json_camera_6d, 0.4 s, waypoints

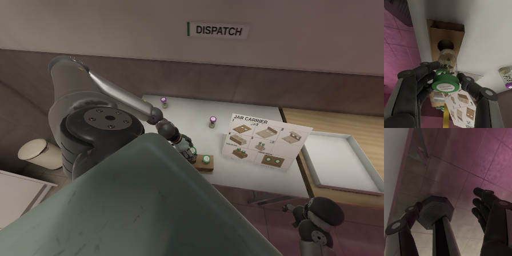R 450 417 551, 19 70 69, 29 63 -72, 101, tips 0 -60 145, 23 58 147, 0 58 147, -23 58 147. L 0 133 722, 48 54 69, 4 -80 60, 40, tips 0 26 144, 23 -23 146, 0 -31 147, -23 -23 146. Base. Head 45 54. Camera 816, 0 -58 -81
{"right": {"position": [0.450, 0.417, 0.551], "rotation": [0.939, -0.334, 0.088, 0.291, 0.628, -0.721], "gripper": 0.101, "thumb": [0.000, -0.060, 0.145], "index": [0.023, 0.058, 0.147], "middle": [0.000, 0.058, 0.147], "ring": [-0.023, 0.058, 0.147]}, "left": {"position": [0.000, 0.133, 0.722], "rotation": [-0.879, 0.260, 0.401, 0.036, -0.801, 0.597], "gripper": 0.040, "thumb": [0.000, 0.026, 0.144], "index": [0.023, -0.023, 0.146], "middle": [0.000, -0.031, 0.147], "ring": [-0.023, -0.023, 0.146]}, "base": [0.000, 0.000, 0.000], "head": [0.791, 0.951]}

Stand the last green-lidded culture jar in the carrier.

{"right": {"position": [0.450, 0.417, 0.551], "rotation": [0.939, -0.333, 0.089, 0.291, 0.629, -0.721], "gripper": 0.101, "thumb": [0.000, -0.060, 0.145], "index": [0.023, 0.058, 0.147], "middle": [0.000, 0.057, 0.147], "ring": [-0.023, 0.057, 0.147]}, "left": {"position": [-0.010, 0.144, 0.715], "rotation": [-0.879, 0.260, 0.400, 0.022, -0.815, 0.579], "gripper": 0.025, "thumb": [0.000, 0.008, 0.139], "index": [0.023, -0.017, 0.144], "middle": [0.000, -0.014, 0.143], "ring": [-0.023, -0.017, 0.144]}, "base": [0.000, 0.000, 0.000], "head": [0.791, 0.951]}
